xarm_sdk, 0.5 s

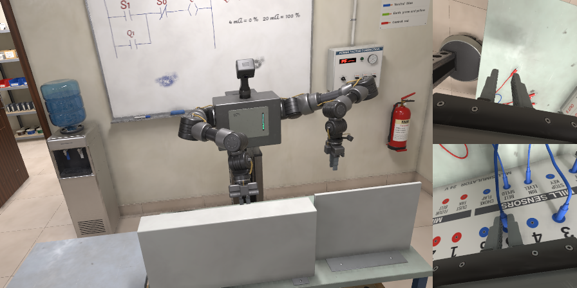R 723 -126 228, 49 0 -87, 1 100 0, 10. L 399 360 212, 0 0 -100, 100 0 0, 24. Base. Camera 1724 -261 960, -92 4 -39, 8 99 -9
right.set_servo_cartesian([722.8, -125.9, 228.2, 180.0, 29.2, 179.4])
right.set_gripper_position(81)
left.set_servo_cartesian([399.4, 360.2, 211.8, -179.9, 0.0, 90.0])
left.set_gripper_position(189)
base.move(0.0, 0.0, 0.0)

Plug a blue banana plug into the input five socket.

right.set_servo_cartesian([737.0, -126.0, 227.9, 179.9, 29.5, 179.4])
right.set_gripper_position(0)
left.set_servo_cartesian([399.8, 360.4, 211.5, -179.8, 0.1, 90.0])
